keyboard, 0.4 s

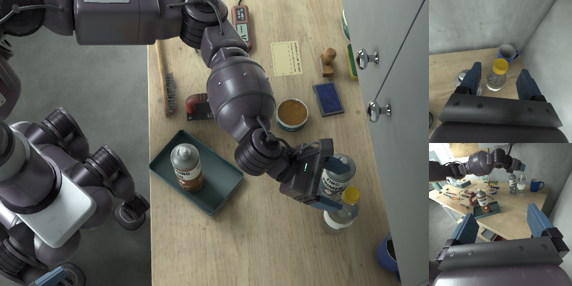R -287 912 113, 79 7 61, 62 -5 -79, 94. L 186 950 320, 86 44 -26, -29 0 -96, 68. Camera 1175, -4 91 40, 100 5 0

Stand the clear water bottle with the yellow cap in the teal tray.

L> d32 f17 s10 x12
